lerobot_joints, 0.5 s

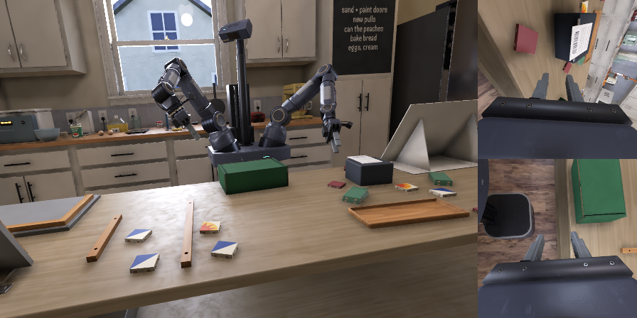R joints 49 15 28 94 7 71 -118, 424 -324 1002, 12 53 -84, 99 -1 14, 50. L joints 52 33 45 117 25 -9 15, 554 253 920, 76 -26 -60, 57 -17 80, 32. Torso joints 479. Base. Camera 1510 -388 1142, -95 21 -22, 23 97 -6
{"right_j1.pos": 49.4, "right_j2.pos": 15.0, "right_j3.pos": 27.6, "right_j4.pos": 94.2, "right_j5.pos": 7.2, "right_j6.pos": 70.8, "right_j7.pos": -118.2, "right_grip.pos": 45, "left_j1.pos": 52.4, "left_j2.pos": 32.7, "left_j3.pos": 45.1, "left_j4.pos": 116.5, "left_j5.pos": 24.9, "left_j6.pos": -8.9, "left_j7.pos": 14.8, "left_grip.pos": 29, "t1.pos": 478.6, "forward.pos": 0.0, "left.pos": 0.0, "turn_left.pos": 0.0}

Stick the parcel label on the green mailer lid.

{"right_j1.pos": 49.4, "right_j2.pos": 15.0, "right_j3.pos": 27.6, "right_j4.pos": 94.1, "right_j5.pos": 7.2, "right_j6.pos": 70.8, "right_j7.pos": -118.1, "right_grip.pos": 45, "left_j1.pos": 62.0, "left_j2.pos": 38.0, "left_j3.pos": 56.5, "left_j4.pos": 116.9, "left_j5.pos": 12.8, "left_j6.pos": -22.9, "left_j7.pos": 24.1, "left_grip.pos": 29, "t1.pos": 478.1, "forward.pos": 0.1, "left.pos": -0.1, "turn_left.pos": 0.0}
